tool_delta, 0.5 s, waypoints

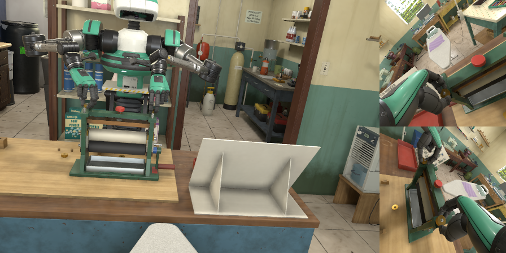R -353 354 1212, -1 100 -1, 81 0 -59, 16, tips 7 32 123, 24 62 124, 7 64 125, -10 41 57, -22 41 52. L -104 352 1242, 0 100 0, -18 0 98, 16, tips 22 -32 123, 24 -65 124, 4 -61 124, -10 -42 57, -22 -41 52. Base. Camera 630, 4 31 95, 99 -12 0

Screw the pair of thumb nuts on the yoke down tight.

R500501500499500509484t518523492i498491496m499489496r500502499l500501499 L501499499501501508485t491471487i498514495m501511495r500500500l500500500 B500500500
